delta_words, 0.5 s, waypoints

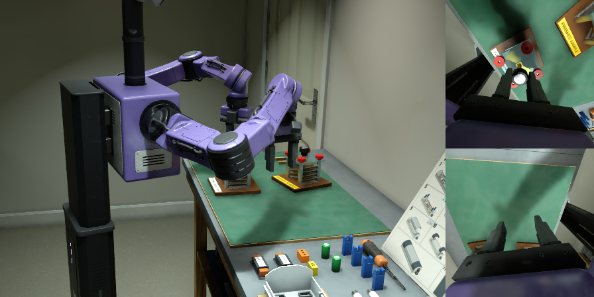R 169 497 1428, 0 100 0, -90 0 -44, 60. L 51 511 1671, 0 100 0, 91 0 -42, 32. Base. Camera 673, 0 30 95, 100 -2 0

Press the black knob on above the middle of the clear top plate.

R right 0 L down 12 away 1 tipaway 0 close 11 B500500500
